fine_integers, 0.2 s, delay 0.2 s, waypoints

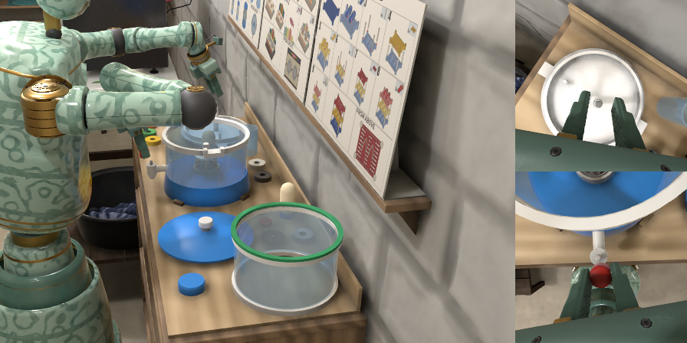R 301 -24 132, 25 4 -97, 17 -98 0, 24. L 557 345 158, 39 13 -91, 33 -94 1, 28. Base. Camera 222 -1633 848, 21 87 -44, 97 -23 2
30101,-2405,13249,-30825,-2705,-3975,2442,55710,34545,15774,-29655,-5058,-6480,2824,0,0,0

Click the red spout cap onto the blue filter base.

30684,-2247,13214,-30812,-2697,-3958,1461,55714,34513,15789,-29659,-5058,-6481,2824,21,51,1
